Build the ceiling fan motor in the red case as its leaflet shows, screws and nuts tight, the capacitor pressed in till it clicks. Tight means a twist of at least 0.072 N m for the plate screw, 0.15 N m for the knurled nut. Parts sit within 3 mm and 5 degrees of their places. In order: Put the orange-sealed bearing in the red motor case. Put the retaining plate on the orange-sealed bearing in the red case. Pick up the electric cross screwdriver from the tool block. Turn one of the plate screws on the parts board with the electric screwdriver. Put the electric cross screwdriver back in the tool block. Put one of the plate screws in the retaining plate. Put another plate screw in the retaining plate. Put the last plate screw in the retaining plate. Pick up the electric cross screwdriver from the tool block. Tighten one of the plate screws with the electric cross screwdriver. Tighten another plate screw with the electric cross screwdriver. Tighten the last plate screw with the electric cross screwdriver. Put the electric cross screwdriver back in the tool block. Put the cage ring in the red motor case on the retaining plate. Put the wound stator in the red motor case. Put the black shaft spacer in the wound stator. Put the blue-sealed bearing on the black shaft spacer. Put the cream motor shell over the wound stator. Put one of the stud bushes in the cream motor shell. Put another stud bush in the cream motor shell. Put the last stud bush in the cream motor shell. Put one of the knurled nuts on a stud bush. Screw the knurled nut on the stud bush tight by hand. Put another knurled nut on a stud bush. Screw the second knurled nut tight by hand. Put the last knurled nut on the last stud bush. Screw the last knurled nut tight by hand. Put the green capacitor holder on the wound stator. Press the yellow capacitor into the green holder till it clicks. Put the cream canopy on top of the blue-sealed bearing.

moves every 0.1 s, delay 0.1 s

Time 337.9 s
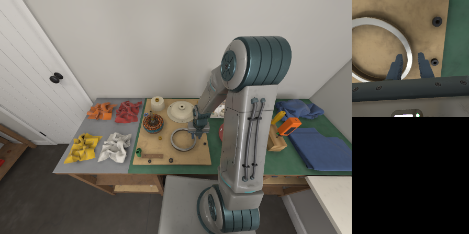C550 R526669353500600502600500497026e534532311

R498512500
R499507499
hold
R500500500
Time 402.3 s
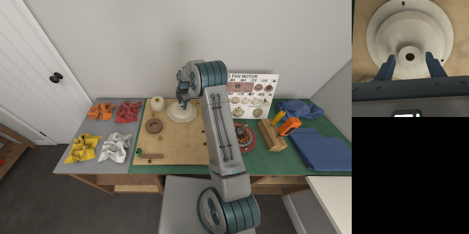C550 R509660412502600500543499410059e522556337

R499509501
R500506500
R500504500
hold
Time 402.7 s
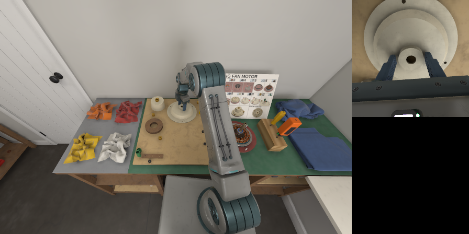C550 R509664412502600500543499410056e521558338

hold
hold
R500500500501500500460
R500500500500500500460
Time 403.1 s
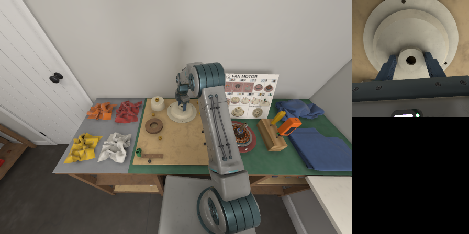C550 R509664412502600500543499410056e521559338

R500500500500500500460
R500500500500500500490
R500499500500500500490
R500499500500500500490
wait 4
R500496500
R500492500
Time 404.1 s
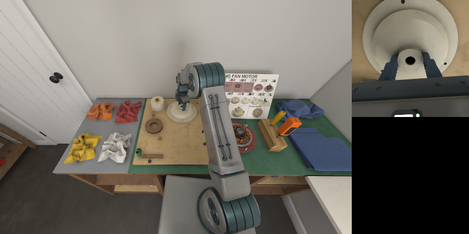C550 R509664412502600500543500410047e521558338

R500483499
R501476499
R500468500
R499464500
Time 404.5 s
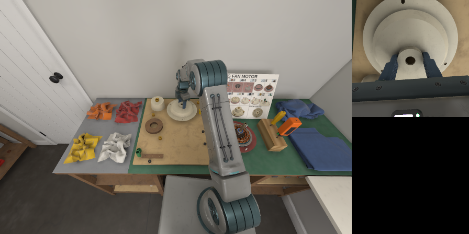C550 R509657412502600500543499410047e521556336

R500462499
R503463495
R508468489
R513473482
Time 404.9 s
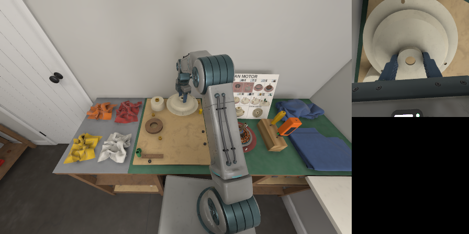C550 R509642410502600500543500410047e522549331

R517478477500499500500
R520481475500498500500
R521483473500498500500
R520483472500498500500
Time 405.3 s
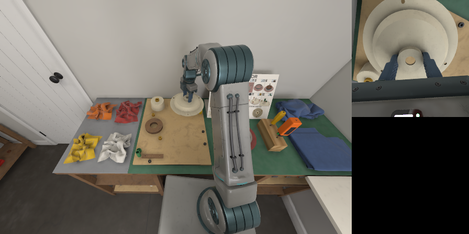C550 R517634401501600501545500411047e526540322

R520484472500498500500
R520485472499498500500
R521485472499498500500
R521484472500498500500
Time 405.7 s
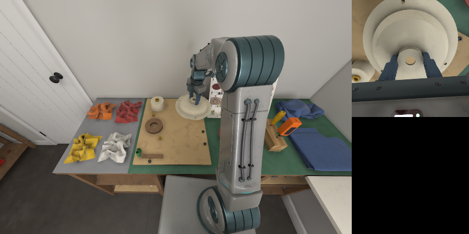C550 R525628389501600500547500412047e531531310

R521483474500498499500
R521484476500498499500
R524488478500498500500
R528492479500498500500
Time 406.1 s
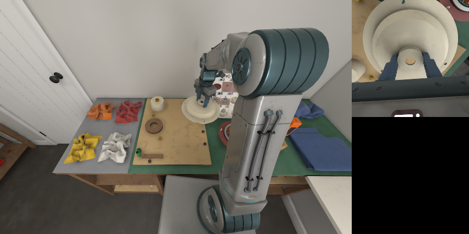C550 R534622378502600501550500414047e535525299

R532495482499498500500
R533497485499498500500
R533498488500498500500
R533497489500498500500
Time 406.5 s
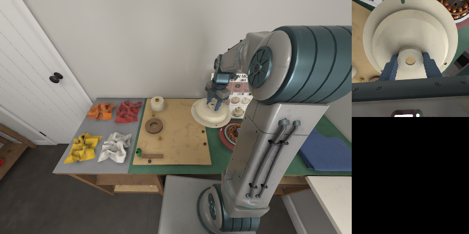C550 R548621371502600500553499415047e538523292

R532497489
R532497489500498500500
R532497487
R533497486500498500500
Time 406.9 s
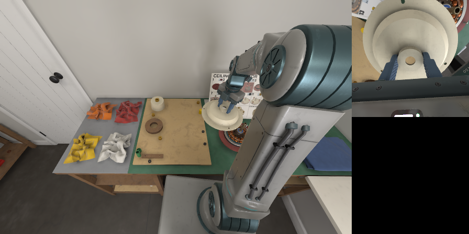C550 R561620366501600500556500417047e541522289

R533497487
R534496489500498499500
R532496489
R531497488
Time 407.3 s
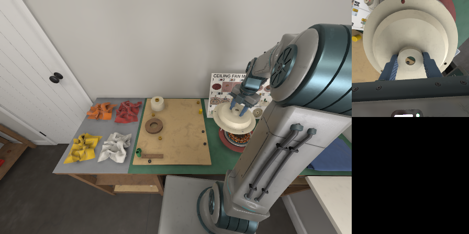C550 R576620361502600500558499419047e544521287

R531502488
R529508490
R520519494
R510527497
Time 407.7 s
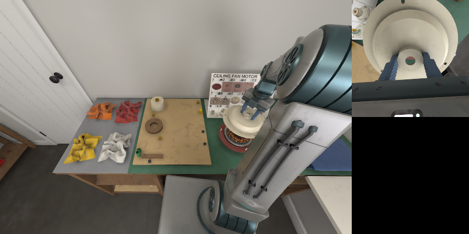C550 R588622356502600501558499419047e547522288

R503529499
R501525499
R501516499
R501509499
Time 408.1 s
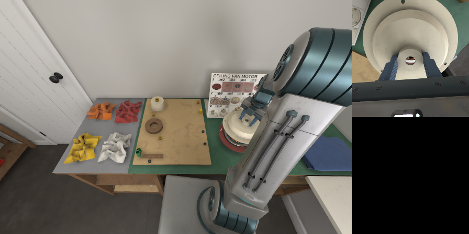C550 R590634356502600500558499418047e550524294

R500503499
hold
hold
hold
hold
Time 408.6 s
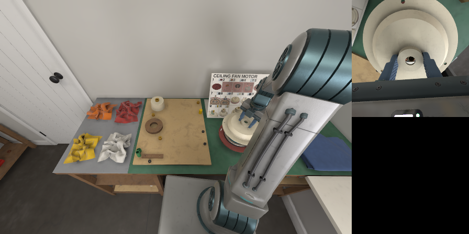C550 R590636356502600500558499419047e551525296

R500499499
R500501498
R500502498
R500503498
R500504499
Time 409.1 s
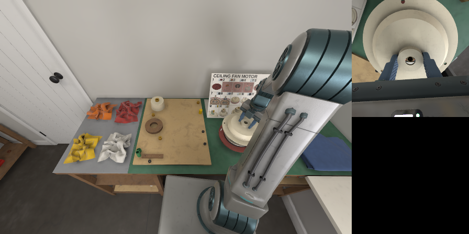C550 R590637355502600500558499419047e551525296

R500505499
R499505500
R499504500
R499504500
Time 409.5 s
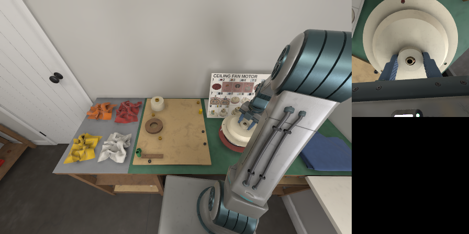C550 R590640355502600500558499419047e551526297

R500504500
R500504500
R500504500
R500504499
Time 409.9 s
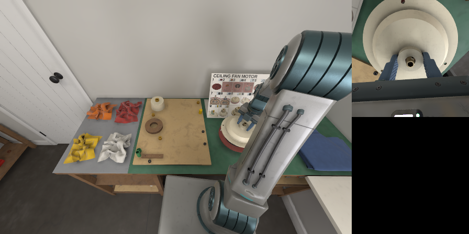C550 R590643355502600500558499419047e552526299

R500504499
R500504500
R500504500
R501504500
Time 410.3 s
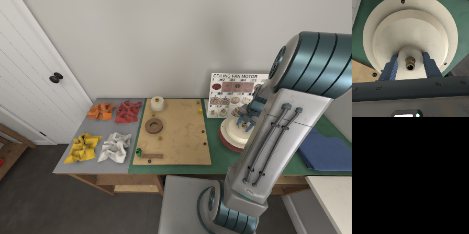C550 R590645355502600500558499418047e552527300

R501504499
R500504499
R499504500
R500503500
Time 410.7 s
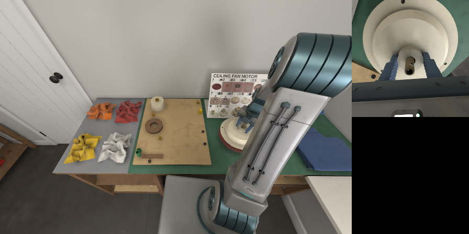C550 R590648355502600500558499418047e553528302

R500502500
hold
R500499500
R500499500
hold
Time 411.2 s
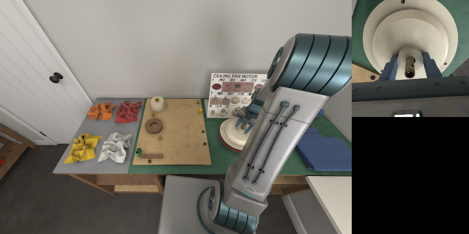C550 R590649355502600500558499419047e554528303

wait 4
R499499500
R499500501
hold
R500500500
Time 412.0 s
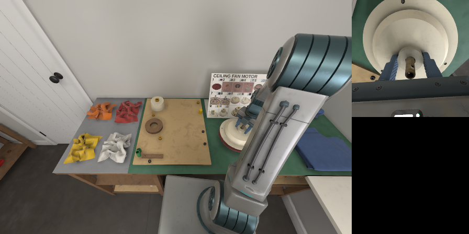C550 R590650355502600500558499419047e554529303

hold
hold
R500499500
R500500500
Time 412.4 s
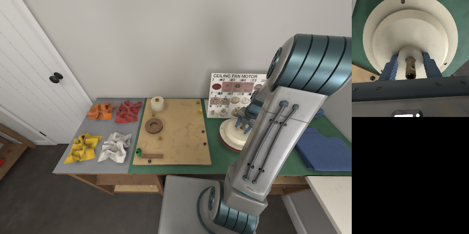C550 R590650355502600500558499419047e554529303

R500501500
R501501500
R500501500
R500501500
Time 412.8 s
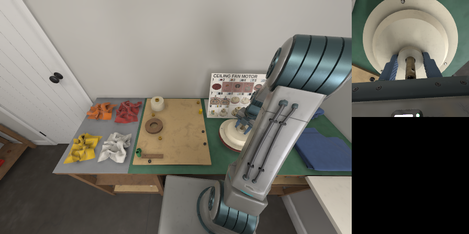C550 R590651355502600500558499419047e554529304

hold
R500500500
R499501500
R499501500
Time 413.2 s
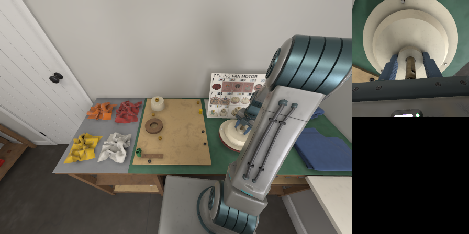C550 R590652355502600500558499419047e554530305

R500500500
R500500499
R500501499
R500502500
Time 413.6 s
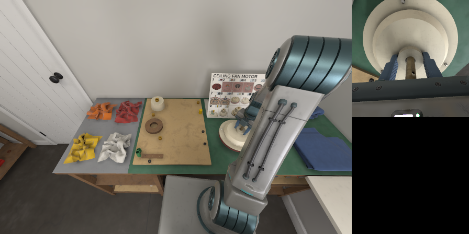C550 R590653355502600500558499419047e555530305

R500501500
R500500500
R500500499
R500500499
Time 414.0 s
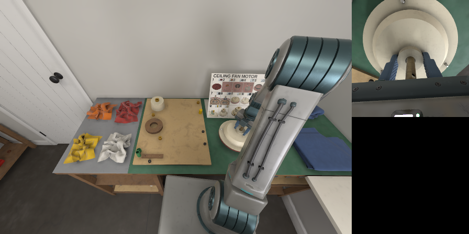C550 R590654355502600500558499419047e555530306

R500500500
R500500500
R500501499
R500501499
hold
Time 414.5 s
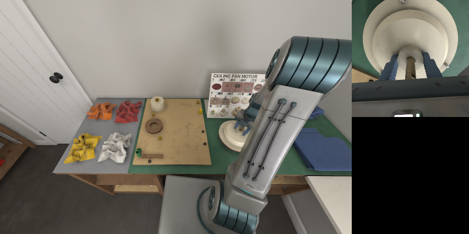C550 R590655355502600501558500419047e555531306

R500502500
hold
hold
R500499500500500500500
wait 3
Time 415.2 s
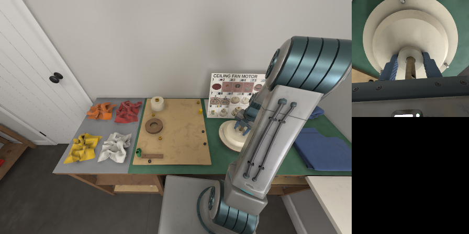C550 R590655355502600501558500419047e555530306

R500500500500500500514
R500500500500500500513
hold
hold
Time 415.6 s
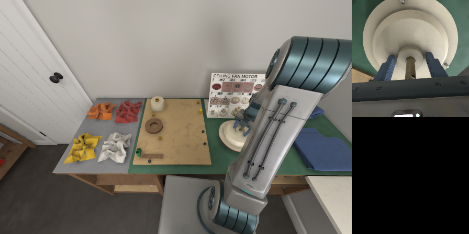C550 R590655355502600501558500419060e555531306

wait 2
R500498500
R500494500
R500484500
R500475499
R500468500
